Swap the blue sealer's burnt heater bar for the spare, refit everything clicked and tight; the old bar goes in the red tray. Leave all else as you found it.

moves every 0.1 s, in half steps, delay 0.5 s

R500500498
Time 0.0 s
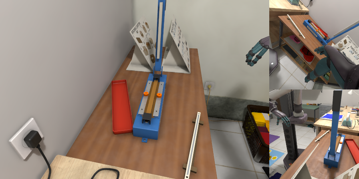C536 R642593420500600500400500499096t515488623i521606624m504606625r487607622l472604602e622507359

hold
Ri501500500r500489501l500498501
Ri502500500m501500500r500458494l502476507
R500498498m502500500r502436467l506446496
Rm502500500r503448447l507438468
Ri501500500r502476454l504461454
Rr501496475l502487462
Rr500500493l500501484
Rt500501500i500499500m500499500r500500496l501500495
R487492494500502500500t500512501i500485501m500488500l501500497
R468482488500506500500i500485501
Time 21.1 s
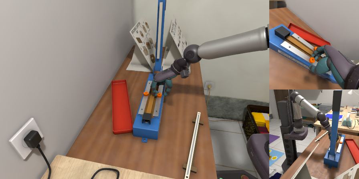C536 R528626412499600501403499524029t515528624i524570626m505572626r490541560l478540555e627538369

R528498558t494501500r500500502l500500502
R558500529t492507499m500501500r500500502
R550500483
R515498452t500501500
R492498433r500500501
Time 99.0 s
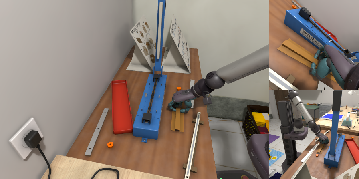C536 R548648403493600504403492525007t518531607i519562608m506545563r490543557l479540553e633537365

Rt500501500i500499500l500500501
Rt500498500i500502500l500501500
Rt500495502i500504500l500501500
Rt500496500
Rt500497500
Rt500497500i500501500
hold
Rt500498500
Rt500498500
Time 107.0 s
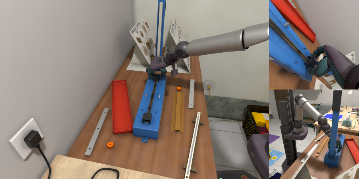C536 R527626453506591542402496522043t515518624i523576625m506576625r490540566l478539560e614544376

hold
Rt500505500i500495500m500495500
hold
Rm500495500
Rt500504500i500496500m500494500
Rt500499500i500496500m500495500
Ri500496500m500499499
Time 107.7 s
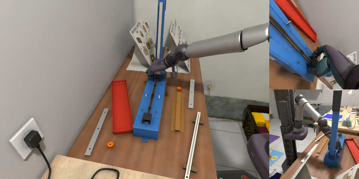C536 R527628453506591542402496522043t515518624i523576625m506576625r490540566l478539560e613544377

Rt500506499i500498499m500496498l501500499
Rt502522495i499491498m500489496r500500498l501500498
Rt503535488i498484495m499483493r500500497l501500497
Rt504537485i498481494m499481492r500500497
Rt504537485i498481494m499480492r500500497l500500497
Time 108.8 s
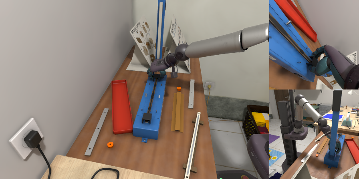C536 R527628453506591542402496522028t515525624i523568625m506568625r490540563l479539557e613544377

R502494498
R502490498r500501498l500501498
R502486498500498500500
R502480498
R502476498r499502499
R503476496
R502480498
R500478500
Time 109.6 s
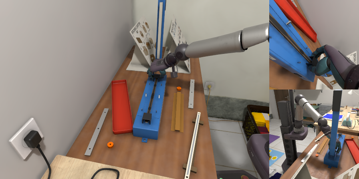C536 R527628453506591542402497522028t515525624i524568625m506568625r490541557l478541552e613544377

R502482500
R502490498
hold
hold
hold
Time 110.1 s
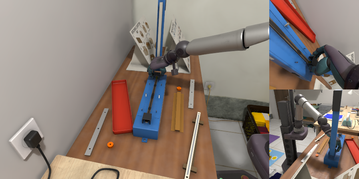C536 R527624453506591542402497521028t516525624i524568625m506568625r490543556l478542551e615543376

R512486490t502531488i498485495m499483493
R528474481t501527491i498487496m499485494
R562466471t501524493i499488497m499487495
R595468471t501522493i499489497
R619478496t501520494i499490497m500488495
R625490527t501520495i499491498m500489496
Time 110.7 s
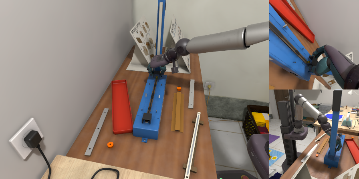C536 R527622453506591542402497521028t516525624i524568625m506568625r490543556l478542551e615543375

R617506562t501519495
R604520586m500490497
R587538602t501519495i499492498
R572554607500502498500t500518495
R556572596
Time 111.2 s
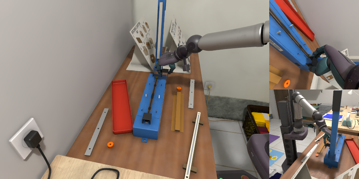C536 R540617449505590542402496521029t515524624i523568625m506568625r490543556l478542551e625538368

R542584579
R527588552500500500500
R515584529t501517496i499493498
R506568513
R502550502
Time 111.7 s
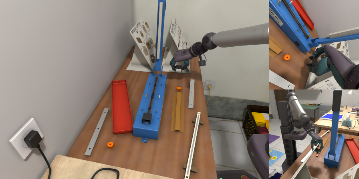C536 R561622466506591542402497521029t515524624i523568625m507568625r490543556l478542551e634541376

R502528498
R502514498
hold
hold
R500498498
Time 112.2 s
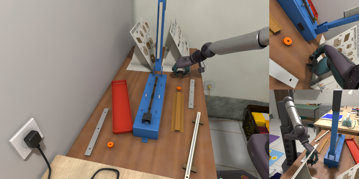C536 R566639477506591542402497521030t515524624i523568625m507568625r490543556l478542551e637549391

hold
hold
hold
R498498498
hold
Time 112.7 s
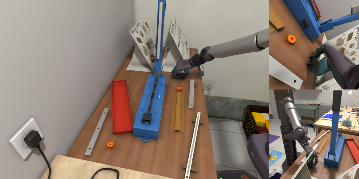C536 R567643477506591542402497521030t515523624i523568625m507568625r490543556l478542551e637550393

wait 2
R500496498t502513497i500495499m499493497
R500494498t501505499i500498499m500497499
Rt500499500i500501500m500501500
Rt499497500i500503500m500503500
Rt499495500i500505500m500505500
Rt500494500i500507500m500508500r500498504l500498504
Rt500497500i500505500m500506500r500499504l500499503
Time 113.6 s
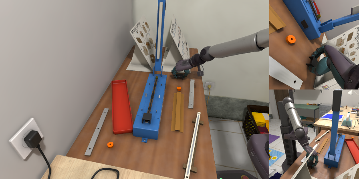C536 R566643477506591542402497521030t515523624i523568625m506568625r490543556l478542551e637550393

Rm500503500r500498507l501498506
Rl501499504
Rr500500504l500500503
Rr500500502l500500502
Rr500500502
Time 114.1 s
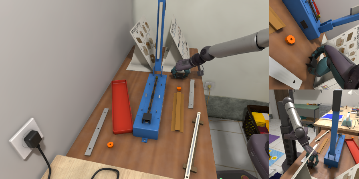C536 R566642477506591542402497521043t515517624i523574625m507575625r490542558l478541553e637550392

Rr500500502
Rr500500502l501500501
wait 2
R502474498
R499450494
R489426470496500501500
R475418438491500502500
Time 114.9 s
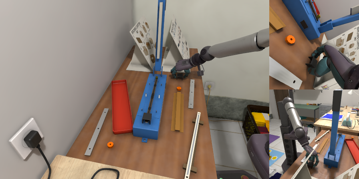C536 R566642477506591542402497521044t515517624i523576625m507576625r490541566l479539559e637550392

R459422411487500504500
R449432393485500503500
R442446386485500503500
R437456379485500503500
R435464378485500503500
R433470378483500503500
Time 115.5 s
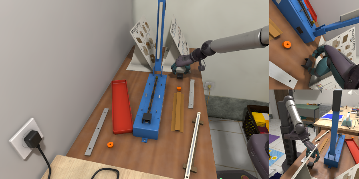C536 R565633473506591540402497521044t515517624i523576625m507576625r490541566l479539559e636546386

R433476378483500503500
R431480377483500503500
R431484377483500503500
R429484377485500505500
R431488379485500505500
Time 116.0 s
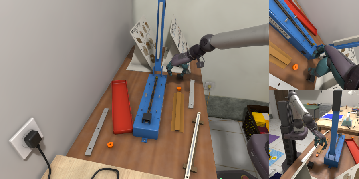C536 R552621450504595531402497522044t515517624i523576625m507576625r490541566l479539559e632538370

R429490377485500505500
R429494379483500503500
R429496379483500503500
R429498379485500503500
R429502379485500505500
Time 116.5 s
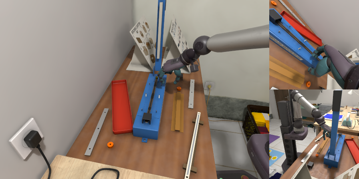C536 R538617424501598519403497522044t515517624i523576625m507576625r490541566l479539559e629536360

R430506381487500504500
R435514390487500504500
R451530416
R468546443
R485554469
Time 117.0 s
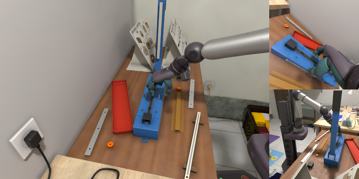C536 R523616398499600508403497523044t515517624i523576625m507576625r490541566l479539559e626535356

R494550487
R501534496
hold
hold
hold
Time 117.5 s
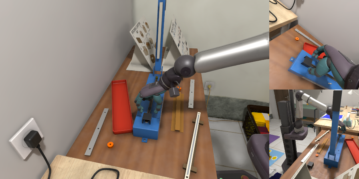C536 R510621378497600501403497523044t515517624i523576625m507576625r490541566l479539559e619536356

hold
hold
hold
R502498502
hold
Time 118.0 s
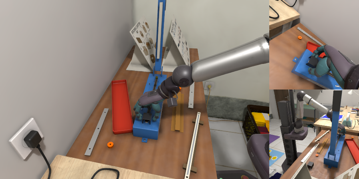C536 R509628376497600501403497523044t515517624i523576625m507576625r490541566l479539559e616537357

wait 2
Rt500505500i500496500m500495500
hold
Rt500505500m500495500
Rt500504500i500496500m500495500
Rt500504500m500495500
Rt500504500i500496500m500500499
R504500501t500501500i500501500m500498499
Rt501514497i499494499m499491497r500500498l500500499
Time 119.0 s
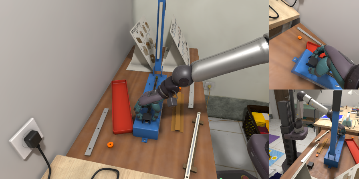C536 R509628376497600501403497523038t515520624i523573625m507573625r490541566l479539559e616537357

Rt503528490i498486496m499484494r500500497l500500497
Rt504537484i498480494m499479491
Rt504536485m499480492r500500497
Ri498480494m499479492r500500497l501501498
Rl501501498
Rr500500497l501501498
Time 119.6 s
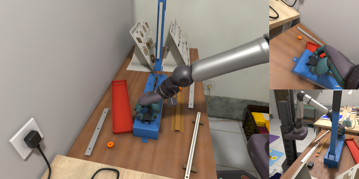C536 R509628376497600501403497523030t515525624i523571625m506570625r490541565l479539559e616537357

Rl500500498
hold
Ri498481494r500501497l500500498
R502496500
R502492500
R502488500r500501499l500501499
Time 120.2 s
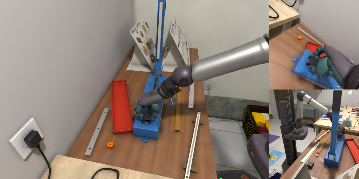C536 R509628376497600501403497523028t515526624i523570625m507570625r490541560l479540554e616537357

R502484500
R502478500
R502474500r500501499
R502478498
R500478500
R502478500
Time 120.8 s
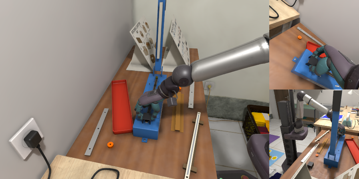C536 R509628376497600501403497523028t515526624i524570625m507570625r490542557l478541552e616537357

hold
hold
hold
hold
R499480494t502531488i498484495m499483493
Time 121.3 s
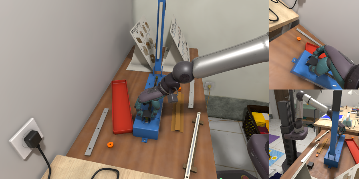C536 R509623376497600501403497523028t515526624i524569625m507569625r490543556l478541551e617537356

R495466485t502527491i499487497m499485495
R482462456t501523492i499488497m499486495
R469476427t501521493i499489497m499487495e485502491
R454502406t501520494i499490498m499488496
R445526402t501519495
R439554413t501518495i499491498m499489496
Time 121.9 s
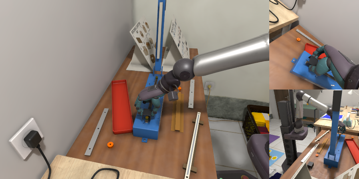C536 R509621376497600501403497523028t515526624i523569625m507569625r490543556l478541551e618536355

R436570429i499492498m499490497
R440582450t501518495
R449584470
R460576484
R470566495t501517496
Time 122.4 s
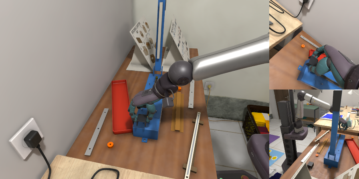C536 R502618362497600501403497523029t515525624i524569625m507569625r490543556l478541551e614537354

R482552499
R491540502m500491497
R500524502
R502512502
hold
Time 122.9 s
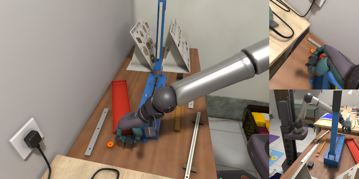C536 R490634352497600501403497523029t515525624i524569625m506569626r490543556l478541551e598543352

hold
hold
hold
R502496500t501513497i499495499m500493498
Rt500504499i500498499m500498499
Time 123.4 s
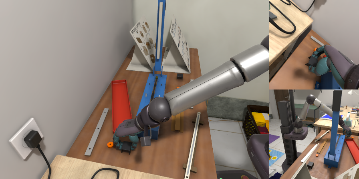C536 R487642352497600501403497523030t515524624i524569625m506569626r490543556l478541551e592546351

Rt500499500i500501500m500501500
R502496500t500497500i500503500m500503500
Rt500495500i500505500m500505500
Rt500494500i500507500m500507500r500499502l500499501
Rt500496500i500504500m500505500r500498506l501498505
Rm500502500r500499505l500499504
Rr500499503l500499503
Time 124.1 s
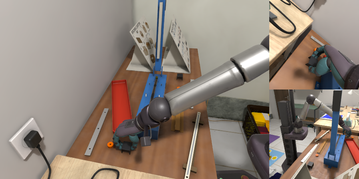C536 R487642352497600501403497523032t515523624i524570625m507570626r490543556l478541551e593546351

Rr500500502l500500502
hold
Rr500500502
Rr500500502l500500502
hold
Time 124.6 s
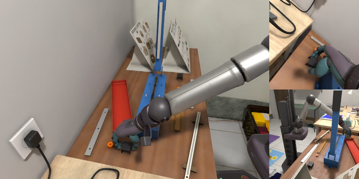C536 R487642352497600501403497523044t515517624i524576625m507577626r490541561l478540555e593546351

Rr500500502
Rl501500501
R502496500
R502482500r500499501
R502464500
R508448501
R512444500
R512458500
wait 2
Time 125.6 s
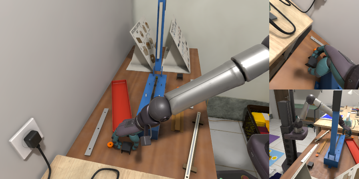C536 R487641352497600501403497523044t515517624i524576625m507576626r490540566l479539559e593546351

hold
hold
Ri500502501m500499499
Rt500493501i498509502m499490495
Rt500483501i495519501m498477480
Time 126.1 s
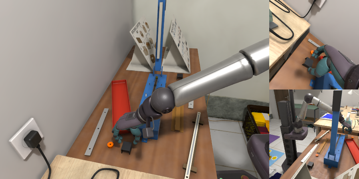C536 R489633352497600501403497523044t515517624i524576625m507576626r490540566l479539559e598543352

Rt500475500i494525499m499470462
Rt501477498i494520497m501478457
Rm501490470
hold
Rm500500495
hold
R509494508t499511501i499489501
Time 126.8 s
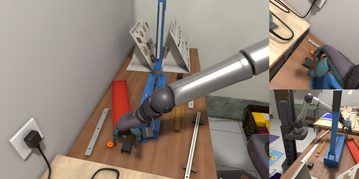C536 R489633352497600501403497523057t515502626i519594627m505553606r490540566l479539559e598543352

R519484520t499516501
R534470539t500515499i500487500
R551458556500498502500t500511494i500487490
R562456570t501511487i501486485
R571458580502500502500t501510484i501489484
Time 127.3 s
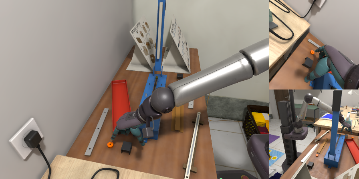C536 R489633352497600501403497523071t516488623i516605624m506544574r490540566l479539559e598543352

R569468580502500502500t501510488i501491491
R563478577t501512493i501490496
R551494566i501490499
R535510551t500507500i500497500
R520518532t500505498i501495498m500500499r500500499l500500499
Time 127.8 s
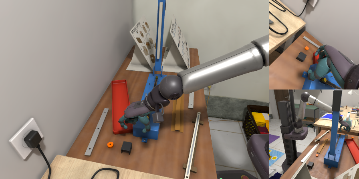C536 R497626361496600501403496523036t516511616i516580614m506544574r490540566l479539559e606540354

Rt500498500i501496500m501500500r499500500l500500501
R505506507t501503499i501496499
Rt501509497i502487495m500500498r500501498l500500499
Rt501502501i500499501m500500501r500500501l500499500
Rt500501501r500500501
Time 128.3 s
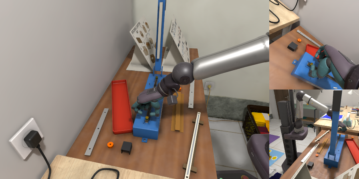C536 R508624375495600501403495523017t517525607i517569608m506544574r490540566l479539559e617537357

Rl500500501
R502498500
hold
hold
R502508500
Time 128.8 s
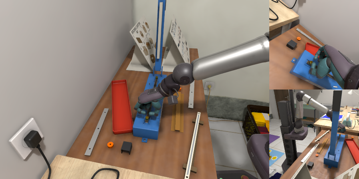C536 R509625377495600501403495523007t518530605i518560606m507543573r490540565l479539559e617537358

R502518500
R502526500
R502526500
R502520500
R502512500
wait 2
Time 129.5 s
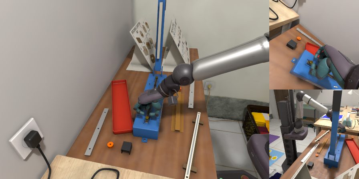C536 R509626377495600501403495523010t517529606i518564608m507544575r490540566l478539560e617537358

hold
Rt500505500i500495500
hold
Ri500495500
Ri501495500
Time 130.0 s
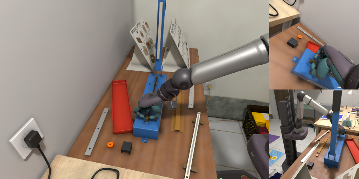C536 R509631377495600501403495523010t517529606i518564608m507544575r490540566l478539560e615538359

Rt500497500i501495500
Rt500498499i500499499
Rt501508495i501492494m500500498r500500498l501500499
Rt502518490i503484488m500500497r500500497l501500497
Rt503523487i505479484
Rt503521487m500500497r500500497
